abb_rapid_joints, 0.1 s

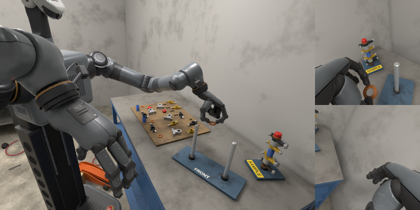R joints 58 88 -32 105 -98 79 -146, 548 -258 331, 0 0 -100, 100 0 0, 96, tips 17 -13 122, 29 106 123, 6 107 125, -18 107 121. L joints 47 44 -30 98 38 -87 77, 692 204 215, 10 -32 -94, -86 -51 9, 12, tips 17 -26 108, 26 -65 109, 6 -45 64, -14 -43 57. Torso joints 688. Base. Camera 743 -440 586, -38 81 -44, 90 44 3
T_ROB_R: MoveAbsJ [58.1,87.8,-31.9,105.4,-98.0,79.2,-146.3], vmax, fine, tool0;
T_ROB_R: g_MoveTo 96.0;
T_ROB_R: Set_thumb [16.8,-12.7,121.9];
T_ROB_R: Set_index [29.1,106.0,123.5];
T_ROB_R: Set_middle [5.6,107.0,124.6];
T_ROB_R: Set_ring [-18.0,106.8,121.1];
T_ROB_L: MoveAbsJ [46.9,44.4,-30.0,97.7,37.8,-86.6,77.5], vmax, fine, tool0;
T_ROB_L: g_MoveTo 12.1;
T_ROB_L: Set_thumb [17.1,-26.2,107.8];
T_ROB_L: Set_index [25.6,-64.9,109.2];
T_ROB_L: Set_middle [5.6,-44.7,64.3];
T_ROB_L: Set_ring [-13.6,-42.9,56.7];
Set_torso [687.9];
Set_base [0.0,0.0,0.0];

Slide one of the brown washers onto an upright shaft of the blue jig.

T_ROB_R: MoveAbsJ [58.0,87.9,-31.8,105.5,-97.9,79.1,-146.4], vmax, fine, tool0;
T_ROB_L: MoveAbsJ [57.2,33.9,-37.4,81.7,27.0,-91.9,94.1], vmax, fine, tool0;
T_ROB_L: g_MoveTo 0.0;
T_ROB_L: Set_thumb [17.6,-30.0,105.8];
T_ROB_L: Set_index [25.6,-59.5,106.6];
T_ROB_L: Set_middle [5.6,-44.5,64.5];
T_ROB_L: Set_ring [-13.4,-42.9,56.7];
